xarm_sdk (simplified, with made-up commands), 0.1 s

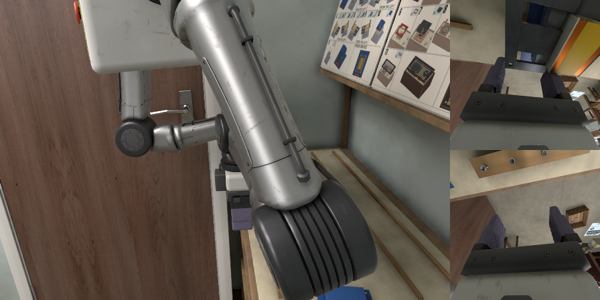R 145 -123 127, 0 0 -100, -31 -95 0, 77. L 289 124 70, 0 0 -100, -31 -95 0, 63. Base. Camera -71 -700 489, 29 89 -34, 94 -33 -5
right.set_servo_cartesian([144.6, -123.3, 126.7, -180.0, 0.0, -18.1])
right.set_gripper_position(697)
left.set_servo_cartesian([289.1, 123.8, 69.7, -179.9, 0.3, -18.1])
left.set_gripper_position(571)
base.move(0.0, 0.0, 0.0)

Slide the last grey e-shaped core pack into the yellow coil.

right.set_servo_cartesian([144.7, -123.3, 126.7, -180.0, 0.0, -18.1])
left.set_servo_cartesian([289.4, 122.8, 70.0, -179.9, 0.1, -18.1])
left.set_gripper_position(485)
base.move(0.1, 0.2, 0.0)
